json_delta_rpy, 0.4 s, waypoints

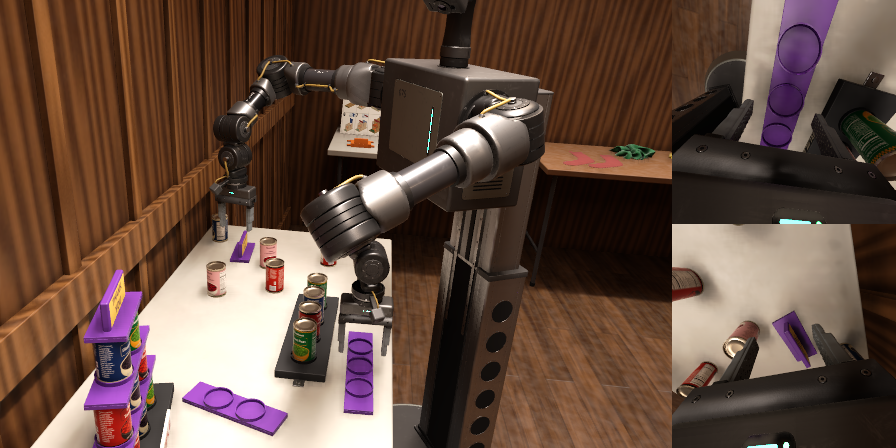R 447 -439 129, 0 0 -100, 79 -61 0, 75. L 283 153 59, 0 0 -100, 92 -40 0, 82. Base. Camera 725 1064 750, -34 -86 -37, -94 35 6

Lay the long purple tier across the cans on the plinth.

{"right": {"position": {"x": 14.6, "y": -165.6, "z": -12.5}, "rotation": {"roll": -0.2, "pitch": -0.1, "yaw": 0.0}}, "left": {"position": {"x": 0.1, "y": 0.3, "z": -0.1}}, "base": {"forward": -0.1, "left": 0.0, "turn_left": 0.0}}
